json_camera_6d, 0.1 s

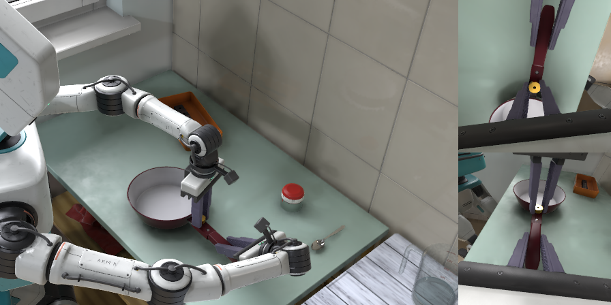R -8 231 1673, -59 0 80, 74 -39 55, 27. L -73 168 1719, -7 76 65, -50 54 -68, 24. Base. Camera 2093, 7 -76 -65
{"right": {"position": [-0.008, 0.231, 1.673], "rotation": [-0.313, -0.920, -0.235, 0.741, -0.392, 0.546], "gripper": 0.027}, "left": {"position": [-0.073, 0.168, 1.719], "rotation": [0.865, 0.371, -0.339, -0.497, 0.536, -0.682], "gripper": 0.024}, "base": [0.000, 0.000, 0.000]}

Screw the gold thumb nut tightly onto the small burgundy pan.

{"right": {"position": [-0.007, 0.231, 1.674], "rotation": [-0.317, -0.920, -0.230, 0.740, -0.391, 0.547], "gripper": 0.000}, "left": {"position": [-0.073, 0.169, 1.719], "rotation": [0.866, 0.369, -0.336, -0.494, 0.537, -0.683], "gripper": 0.035}, "base": [0.000, 0.000, 0.000]}
